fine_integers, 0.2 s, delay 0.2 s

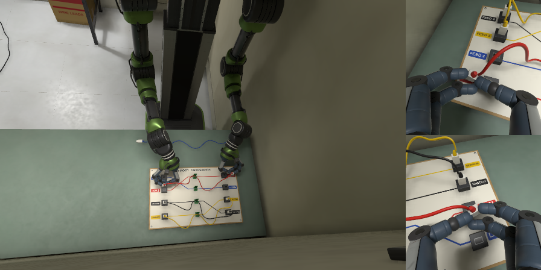R 598 -122 54, 65 -19 -73, -21 -98 7, 0, tips 0 -10 129, 12 15 132, -12 -2 126. L 552 212 50, 65 22 -73, 21 -97 -10, 1, tips 0 10 130, 12 -15 131, -12 -1 127. Base. Camera 844 -161 1162, -40 20 -89, 8 98 18
59754,-12173,5442,27865,-2592,10784,0,0,-986,12933,1152,1479,13157,-1151,-178,12648,55225,21150,4983,-27602,-2420,-10727,96,0,1010,12986,1151,-1543,13126,-1152,-50,12725,0,0,0

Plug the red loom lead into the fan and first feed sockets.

61230,-11724,5563,27777,-5836,12231,0,0,205,12355,1151,-775,11405,-1152,-523,12360,55325,17913,5580,-27761,-5746,-12175,0,0,500,12773,1152,-247,12327,-1151,-43,12809,0,16,4
